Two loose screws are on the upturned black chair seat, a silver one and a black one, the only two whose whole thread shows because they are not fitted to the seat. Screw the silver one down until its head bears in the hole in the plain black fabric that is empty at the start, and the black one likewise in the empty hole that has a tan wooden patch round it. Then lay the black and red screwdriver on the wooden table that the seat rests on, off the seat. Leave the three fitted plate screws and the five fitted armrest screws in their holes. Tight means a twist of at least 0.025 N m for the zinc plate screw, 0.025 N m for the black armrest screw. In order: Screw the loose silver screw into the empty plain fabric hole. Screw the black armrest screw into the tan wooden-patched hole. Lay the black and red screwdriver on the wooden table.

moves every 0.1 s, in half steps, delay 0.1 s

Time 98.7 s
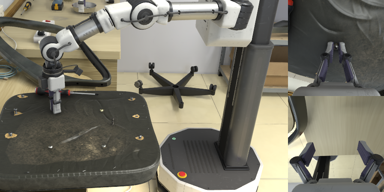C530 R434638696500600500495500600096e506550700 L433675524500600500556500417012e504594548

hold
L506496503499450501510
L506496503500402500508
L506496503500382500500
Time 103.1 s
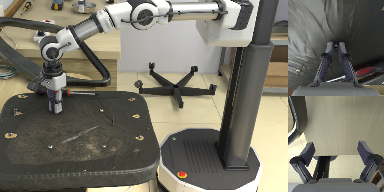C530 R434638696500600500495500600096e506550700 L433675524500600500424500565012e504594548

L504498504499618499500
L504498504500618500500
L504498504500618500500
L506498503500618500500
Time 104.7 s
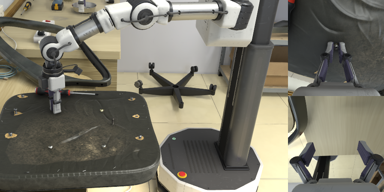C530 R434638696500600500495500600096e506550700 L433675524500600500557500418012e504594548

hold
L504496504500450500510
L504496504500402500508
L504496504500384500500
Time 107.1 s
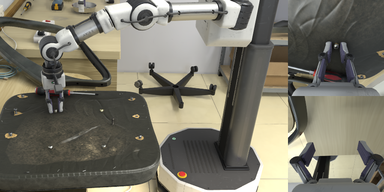C530 R434638696500600500495500600096e506550700 L433675524500600500410500457020e504594548

L504498501500384500500
L504498501500382500500
L504496504499390501500
L506496503499432501500
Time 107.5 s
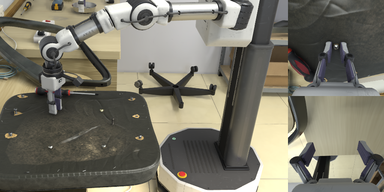C530 R433638696500600500495500600096e506550700 L433675524500600500477500403020e504594548

hold
L506498503500496500500
hold
hold
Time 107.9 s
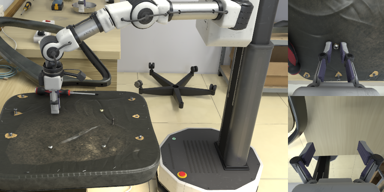C530 R434638696500600500495500600096e506550700 L433675524500600500507500400020e504593548

hold
hold
L504496501500550500487
L504496501500598500500
L504498501500616500500
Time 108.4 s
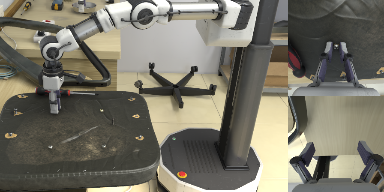C530 R434638696500600500495500600096e506550700 L433675524500600500482500402012e504594548

L504498504500618500500
L504498504500618500500
L504498504500618500500
L504498504500618500504
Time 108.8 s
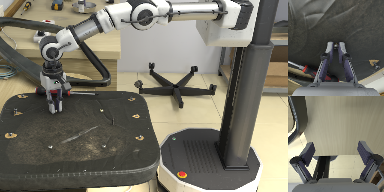C530 R434638696500600500495500600096e506550700 L433675524500600500413500451012e504594548

L504498504500618500500
L504498504500618500500
L504498504500618500500
L506498503500620500500
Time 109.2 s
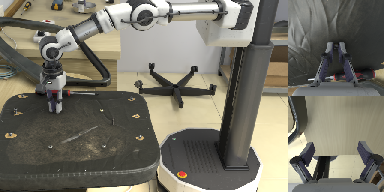C530 R434638696500600500495500600096e506550700 L433675524500600500407500537012e504595548

L506498503500618500500
L506498503500618500500
L504498504500618500500
L504498504500618500500
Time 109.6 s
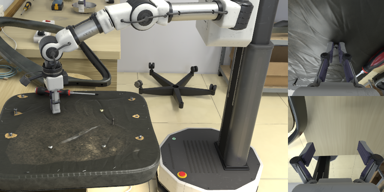C530 R434638696500600500495500600096e506550700 L433675524500600500470500595012e504595548

L504498504500618500500
L506498503500618500500
L506498503500618500500
L506498503500618500500
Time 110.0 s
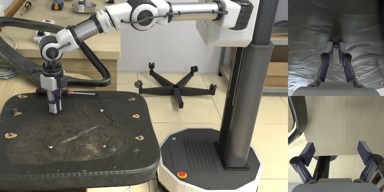C530 R434638696500600500495500600096e506550700 L433675524500600500554500584012e504595548

L506498503499620501500
L506498503499618501500
L506498503500616500500
L506498503500618500500
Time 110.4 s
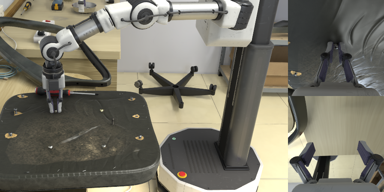C530 R434638696500600500495500600096e506550700 L433675524500600500599500510012e504594548

L504498504500618500500
L504498504500618500500
L504498504500610500500
L506498503499568501500
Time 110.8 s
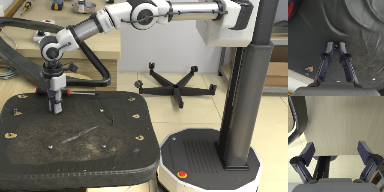C530 R434638696500600500495500600096e506550700 L433675524500600500571500430012e504594548

hold
L506496503500504500500
hold
hold
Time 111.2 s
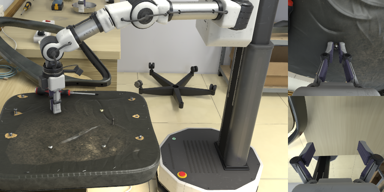C530 R433638696500600500495500600096e506550700 L433675524500600500556500417012e504593548

L504496504500450500510
L504496504500400500508
L503496503500384500500
L504498501500382500500
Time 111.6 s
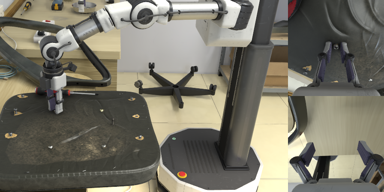C530 R434638696500600500495500600096e506550700 L433675524500600500587500451021e504593548

L506498503500382500500
L506496503500382500500
L504496501499382501500
L506498503499382501500
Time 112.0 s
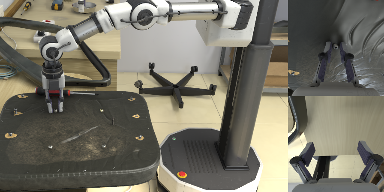C530 R434638696500600500495500600096e506550700 L433675524500600500593500537020e504594548

L506496503500384500500
L504496501500382500500
L504498501500380500500
L506498503500382500500
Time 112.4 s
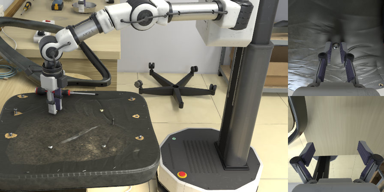C530 R434638696500600500495500600096e506550700 L433675524501600500531500595020e504595548

L506496503500382500500
L506496503500382500500
L506496503499382501500
L506498503499382501500
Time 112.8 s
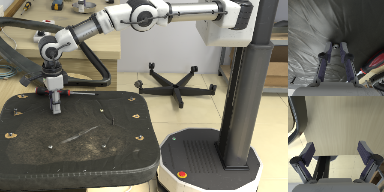C530 R434638696500600500495500600096e506550700 L433675524501600500446500584020e504596548

L506496503501380501500
L506496503501382501500
L506496503500382500500
L506498503500382500500
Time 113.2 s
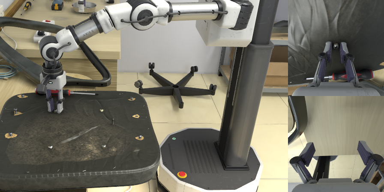C530 R434638696500600500495500600096e506550700 L433675524500600501401500511020e504594548

L506498503500382500500
L504496501500382500500
L504496501500380500500
L506498503499380501500
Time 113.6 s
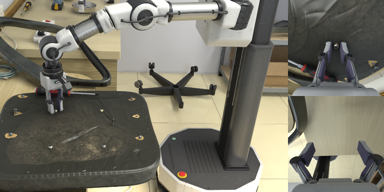C530 R434638696500600500495500600096e506550700 L433675524500600501429501430020e504594548

L506496503499382501500
L503496503500390500500
L504498501500430500500
hold
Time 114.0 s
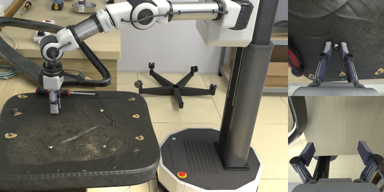C530 R434638696500600500495500600096e506550700 L433675524500600500502500400020e504594548

L506496503
L504496504500500500500
hold
hold
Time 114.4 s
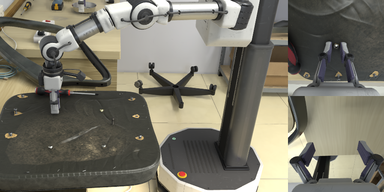C530 R434638696500600500495500600096e506550700 L433675524500600500507500400020e504594548

hold
hold
L506496503500550500488
L506496503500598500500
L504498501500616500500
